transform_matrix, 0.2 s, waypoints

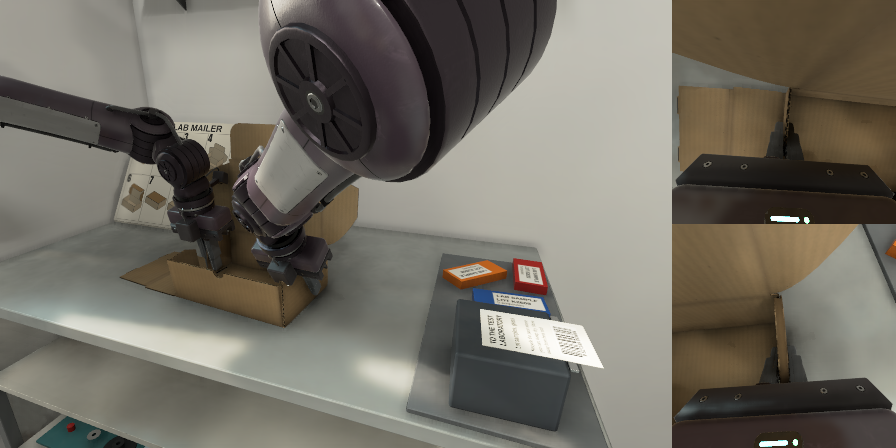R 485 -112 809, 54 2 -84, 3 -100 0, 11. L 483 107 807, 21 2 -98, 7 -100 0, 2. Base. Camera -4 -414 1123, 84 43 -33, 46 -89 0
right matrix: 0.841 0.035 0.540 0.485 0.031 -0.999 0.016 -0.112 0.540 0.003 -0.842 0.809; gripper: 0.011
left matrix: 0.976 0.066 0.209 0.483 0.064 -0.998 0.016 0.107 0.210 -0.002 -0.978 0.807; gripper: 0.002
base: 0.000 0.000 0.000

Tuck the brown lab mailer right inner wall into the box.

right matrix: 0.838 0.036 0.545 0.485 0.036 -0.999 0.012 -0.113 0.545 0.010 -0.839 0.789; gripper: 0.009
left matrix: 0.974 0.064 0.216 0.484 0.062 -0.998 0.013 0.105 0.216 0.001 -0.976 0.808; gripper: 0.000
base: 0.000 0.000 0.001
